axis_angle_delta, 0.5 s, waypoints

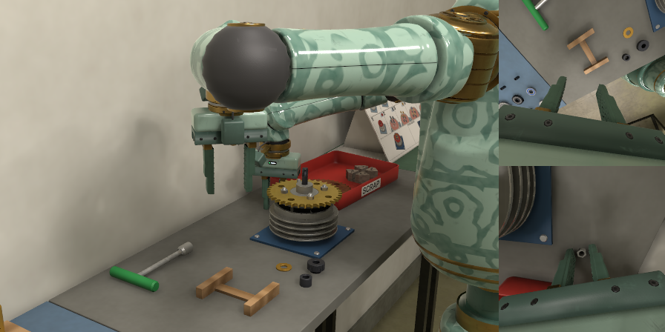R 513 -84 853, 0 0 -100, 94 34 0, 23. L 359 305 1052, 0 1 -100, -71 -70 0, 49. Base. Camera -196 1081 1402, 53 -79 -32, -83 -56 0

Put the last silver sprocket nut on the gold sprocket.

right position: 0.0 0.0 0.9; gripper: 0.9
base: 0.0 0.0 0.0
